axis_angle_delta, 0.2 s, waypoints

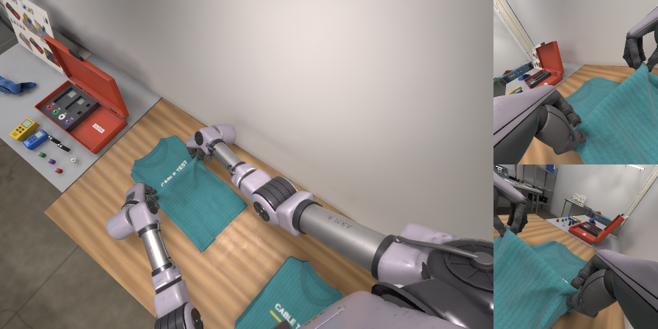R 618 -15 915, -9 22 -97, 81 58 5, 4, tips 15 34 124, 21 52 126, 5 55 125, -11 47 122, -28 48 109. L 552 193 914, 6 -23 -97, -100 -1 -6, 3, tips 15 -32 125, 21 -50 125, 5 -50 126, -11 -47 122, -28 -48 110. Base. Camera 209 -27 1735, 32 -18 -93, -49 -87 0

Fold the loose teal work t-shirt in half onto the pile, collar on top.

right position: 1.5 0.5 2.2; rotation: 1.00 -0.04 0.00 1.1; gripper: 0.0; thumb: 0.6 3.9 -2.0; index: -0.2 -2.6 -1.3; middle: 0.0 -1.0 -0.5; ring: 0.0 0.0 0.0; little: 0.0 0.0 0.0
left position: 1.5 0.5 2.2; rotation: -0.82 -0.57 0.00 1.1; gripper: 0.0; thumb: 0.5 -4.1 -2.0; index: -0.2 2.3 -1.2; middle: 0.0 1.1 -0.6; ring: 0.1 0.5 -0.3; little: 0.0 -0.1 0.0
base: 0.0 0.0 0.0
